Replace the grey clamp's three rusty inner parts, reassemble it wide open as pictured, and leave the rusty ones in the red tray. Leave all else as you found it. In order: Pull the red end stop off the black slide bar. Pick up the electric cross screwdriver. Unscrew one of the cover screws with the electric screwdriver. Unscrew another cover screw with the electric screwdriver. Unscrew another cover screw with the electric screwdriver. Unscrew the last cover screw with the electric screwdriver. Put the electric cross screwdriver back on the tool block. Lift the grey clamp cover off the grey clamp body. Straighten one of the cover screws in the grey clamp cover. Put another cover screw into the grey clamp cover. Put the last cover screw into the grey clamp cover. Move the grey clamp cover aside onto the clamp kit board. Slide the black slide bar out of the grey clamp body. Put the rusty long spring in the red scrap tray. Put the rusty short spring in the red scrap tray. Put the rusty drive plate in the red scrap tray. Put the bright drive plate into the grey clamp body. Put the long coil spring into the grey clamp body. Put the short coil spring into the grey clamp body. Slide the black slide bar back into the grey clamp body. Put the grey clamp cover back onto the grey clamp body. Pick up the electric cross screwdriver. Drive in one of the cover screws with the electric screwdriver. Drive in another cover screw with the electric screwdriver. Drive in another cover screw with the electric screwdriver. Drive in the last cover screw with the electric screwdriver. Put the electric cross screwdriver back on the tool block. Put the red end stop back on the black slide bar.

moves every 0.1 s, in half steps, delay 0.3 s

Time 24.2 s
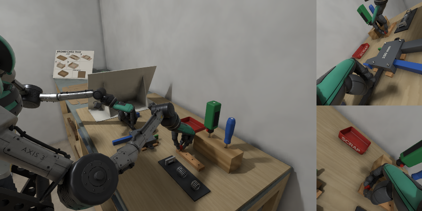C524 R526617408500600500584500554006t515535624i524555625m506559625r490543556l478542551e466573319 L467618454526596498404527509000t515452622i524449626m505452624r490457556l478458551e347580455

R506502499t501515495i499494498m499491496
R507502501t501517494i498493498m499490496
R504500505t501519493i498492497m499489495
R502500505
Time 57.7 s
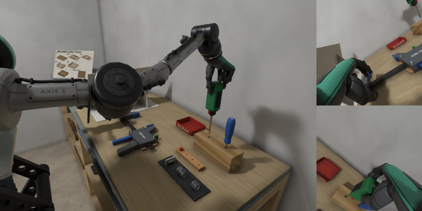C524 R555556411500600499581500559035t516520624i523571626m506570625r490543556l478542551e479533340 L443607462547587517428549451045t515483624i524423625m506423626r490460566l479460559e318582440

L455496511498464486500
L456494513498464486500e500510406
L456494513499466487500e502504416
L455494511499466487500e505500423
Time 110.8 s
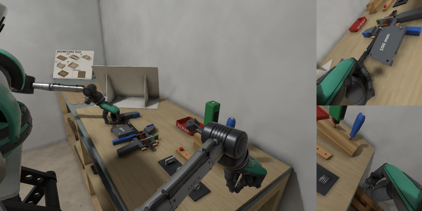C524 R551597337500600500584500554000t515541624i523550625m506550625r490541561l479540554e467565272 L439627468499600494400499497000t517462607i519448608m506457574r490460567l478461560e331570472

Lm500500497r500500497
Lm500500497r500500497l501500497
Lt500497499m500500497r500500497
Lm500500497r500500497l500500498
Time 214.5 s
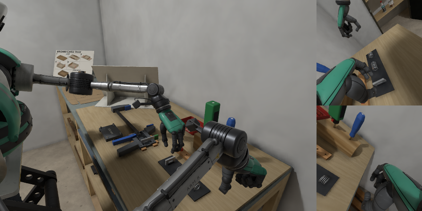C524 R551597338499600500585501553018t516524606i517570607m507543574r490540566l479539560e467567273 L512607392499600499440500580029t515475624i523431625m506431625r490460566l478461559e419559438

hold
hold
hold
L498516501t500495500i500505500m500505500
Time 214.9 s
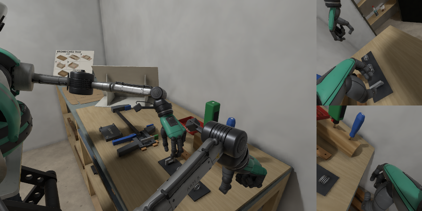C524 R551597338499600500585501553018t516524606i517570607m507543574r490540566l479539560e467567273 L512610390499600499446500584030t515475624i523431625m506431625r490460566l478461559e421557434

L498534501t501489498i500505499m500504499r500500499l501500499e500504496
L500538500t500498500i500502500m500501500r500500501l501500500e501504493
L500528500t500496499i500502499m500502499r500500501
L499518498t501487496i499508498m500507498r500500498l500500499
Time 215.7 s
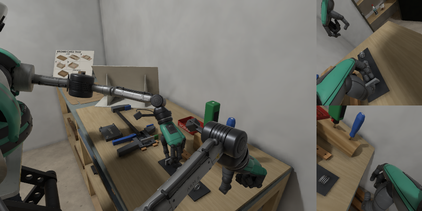C524 R551597338499600500585501553018t516524606i517570607m507543575r490540566l479539560e467567273 L512618390499600499446500584008t516462622i523439624m506438624r490460565l479461559e421559432

Lt499504502i500499501m500500501
Lt500496500i500505500m500505500
hold
Lt500495500i500505500m500505500
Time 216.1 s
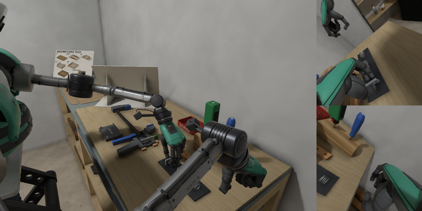C524 R551597338499600500585501553018t516524606i517570607m507543574r490540566l479539560e467567273 L512618390499600499446500584018t515469624i524436625m506436625r490460566l479461560e421559432

Lt500496500i500505500m500505500
Lt500496500i500505500m500505500
Lt500498500i500506500m500505500
Lt500498499i500502499m500501499
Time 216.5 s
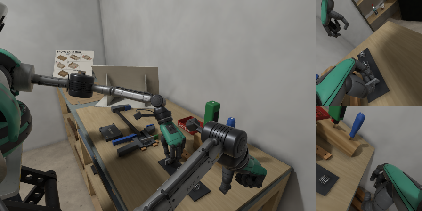C524 R551597338499600500585501553018t516524606i517570607m507543575r490540566l479539560e467567273 L512618390499600499446500584006t515463624i524442626m506442625r490460566l479461560e421559432

Lt501493497i499503498m500502498r500500499l500500498
Lt501489496i499503498m500502498r500500497
Lt501491497m500503498l501500497
Lr500500497
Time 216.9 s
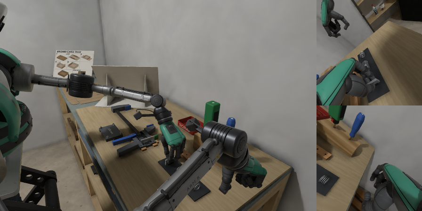C524 R551597338499600500585501553018t516524606i517570607m507543575r490540566l479539560e467567273 L512618390499600499446500584003t515464625i524445626m506445625r490460566l479461560e421559432

Lr500500497l501499498
Lm499504499r500500497l501500498
Lr500500497l500500498
hold
Lr500499497l500500498
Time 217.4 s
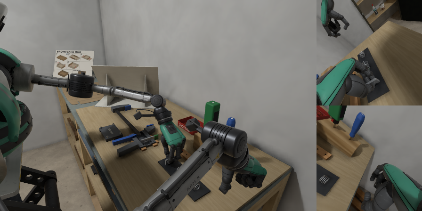C524 R551597338499600500585501553018t516524606i517570607m507543575r490540566l479539560e467567273 L512618390499600499446500584002t515462624i524445625m507444625r490460562l479460556e421559432

L500496500
L500488500i499504498l500499498
L498476501
L497460503r499499499l500499499
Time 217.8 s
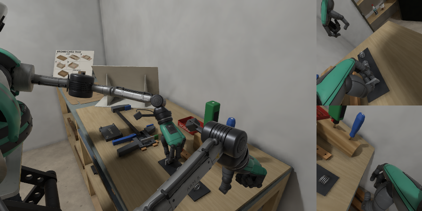C524 R551597338499600500585501553018t516524606i517570607m507543575r490540566l479539560e467567273 L512618390499600499446500584002t515462624i524445625m506445625r490460559l479460554e421559432

L493452510
L475462533505502506500
L456478559512502512500m500504498r500498499l500499499
L443488578514502516500e471480563
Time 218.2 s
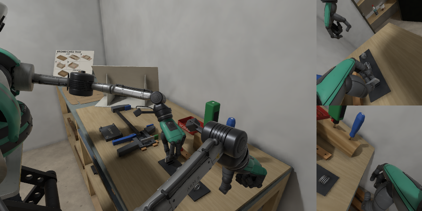C524 R551597338499600500585501553018t516524606i517570607m507543575r490540566l479539560e467567273 L512614390499600499446500584002t515462624i524445625m506445625r490459557l478459552e421557434

R497500503 L437496585514502516500e466480566
R487504515 L434498588514502518500e463482560
R474512531 L433500587514502518500e463486554
R459518551 L436500588514502518500e463484549
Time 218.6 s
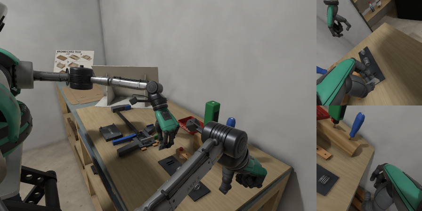C524 R551597338499600500585501553018t516524606i517570607m507543575r490540566l479539560e467567273 L504608401493600506447491585002t515462624i524445625m506445625r490457556l478458551e417553444

R448524565 L437502585514502518500
R443526574 L445506573514502516500
R442526576 L456510559512500512500
R442526576502500499500 L473524534506500508500
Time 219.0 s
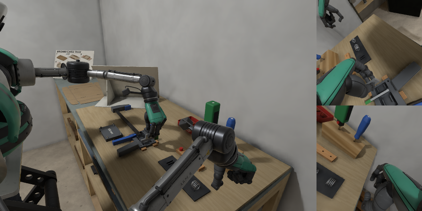C524 R546600344499600500585501553018t516524606i517570607m507543575r490540566l479539560e467569273 L490608420482597516450477584002t515462624i524445625m506445625r490457556l478458551e409550457

R441528574 L489530514
R444528571 L497522503
R450526566 L501508502
R464528547
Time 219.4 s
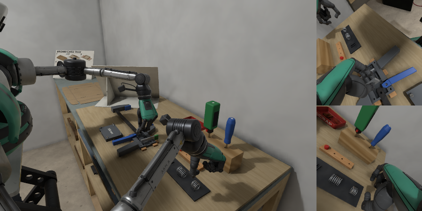C524 R535605360500600500585500553018t516524606i517570607m507543575r490540566l479539560e467575278 L481610432474594523453467582002t515462624i524445625m506445625r490457556l478458551e404550462

R478528525
R491518509
hold
R500500500
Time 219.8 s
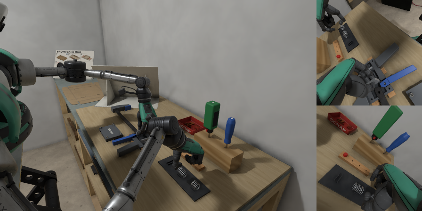C524 R525612373500600500585500553018t516524606i517570607m507543575r490540566l479539560e467581285 L480613433474594523453466582002t515462624i524445625m506445625r490457556l478458551e404551462

hold
R500502500 L499500498502500499500
R502514499i500499501 L497504497504502498500
R503526501499498498500 L495508498505504498500
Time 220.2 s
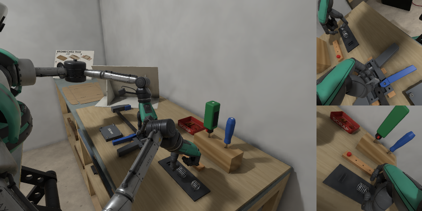C524 R523614374500600500585500553018t516524606i517570607m507543575r490540566l479539560e466582286 L480613433474594524453466582002t515462624i524445625m506445625r490457556l478458551e404551462

R503528501i500499500 L496508500
R503524501 L498508501
R500522500 L498508501
R500520500t501503500i500497500 L500508500
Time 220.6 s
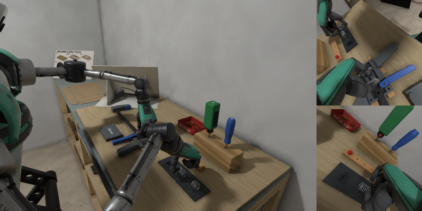C524 R524618374500600500584500554018t516524606i517570608m507543575r490540566l479539560e466583286 L480614432475593527454465582002t515462624i524445625m506445625r490457556l478458551e404551462

R500512500t501505500i500495500
L503500501
Ri500495500 L503498503
Rt500502500i500495500 L503498503501500497500
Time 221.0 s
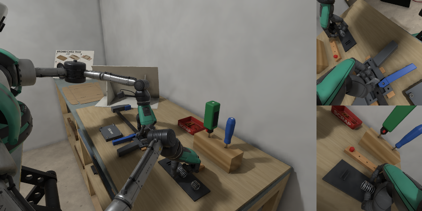C524 R524622374500600500584500554015t517525607i517568608m507543575r490540566l479539560e465584286 L480616433475593527454465582002t515462624i524445625m506445625r490457556l478458551e403552462

Rt500502500i501495500 L500500500504500494500
Rt500500499i500499499m500500499r500500499l500500499 L497502497508500488500
Rt500502498i501497498m500500497r500500497l500500498 L495502498509500485500e481488517
Rt500503498l501500497 L494502496507500486500
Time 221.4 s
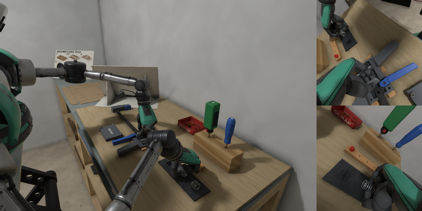C524 R524622374501600500584500554010t517528607i518563608m507543574r490540566l479539560e465585286 L481616433476593527454465581002t515462624i524445625m506445625r490457556l478458551e404552462

Rt501505498i501495498m500500497r500500497 L496502495505500491500
Rm500500497r500500497l501501497 L499502494
Rt500504498i501494498m500500497r500500497 L502500495
Rm500500497r500500497l500500498 L503500497497500499500
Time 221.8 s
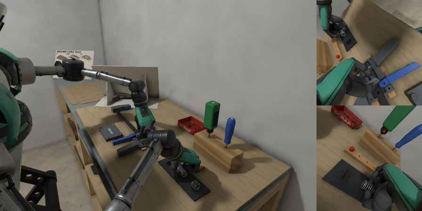C524 R524622374501600500584500554009t518529606i518563608m507543572r490540564l479539558e464584286 L480617433485594532450465579002t515462624i524445625m506445625r490457556l478458551e400550465

Rm500500497r500500497l500500498 L499502503486500493500
L493502510475500487500
Rm500500497r500501497l500501498 L493502514472500486500
L494502511475500489500
